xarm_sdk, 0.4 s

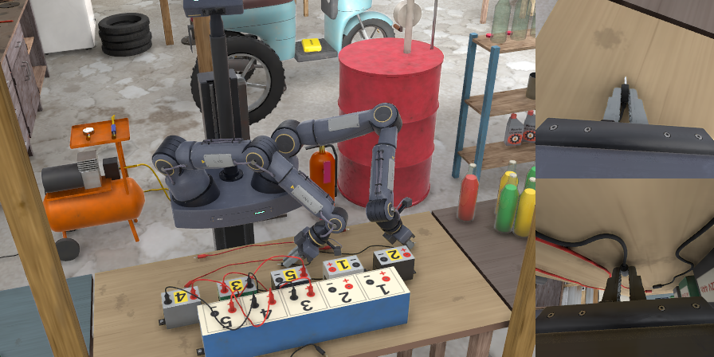R 371 108 18, -16 -69 -71, 97 -23 0, 11. L 394 519 17, -16 55 -82, 96 28 0, 11. Base. Camera 1856 -227 1282, -83 16 -53, 22 97 -5
right.set_servo_cartesian([370.8, 108.4, 18.0, 179.8, 45.1, 76.8])
right.set_gripper_position(83)
left.set_servo_cartesian([393.8, 518.7, 17.1, 179.8, -35.3, 106.5])
left.set_gripper_position(86)
base.move(0.0, 0.0, 0.0)

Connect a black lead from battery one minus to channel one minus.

right.set_servo_cartesian([380.0, 120.8, 43.6, 179.8, 39.2, 76.8])
right.set_gripper_position(1)
left.set_servo_cartesian([405.5, 503.6, 54.3, 178.3, -29.7, 108.6])
left.set_gripper_position(1)
base.move(-0.1, -0.1, 0.0)
